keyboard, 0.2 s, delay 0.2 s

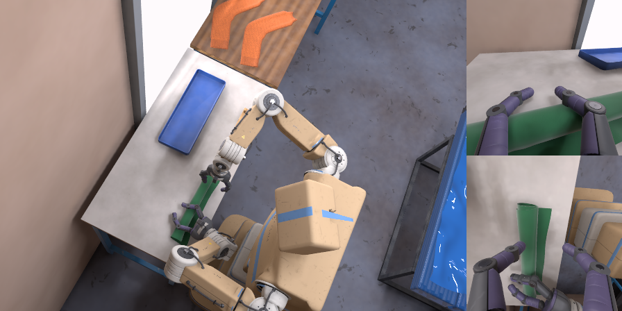R 187 1704 541, -4 99 -10, 91 -1 -42, 59, tips 0 -38 146, 0 37 147. L 62 1738 442, -72 27 64, 65 -8 76, 33, tips 0 25 146, 0 -24 146. Base. Camera 1771, 14 92 36, 99 -15 0

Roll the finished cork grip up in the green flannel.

R> a8 f1 s19 L> d16 r3 s8 l1 x1
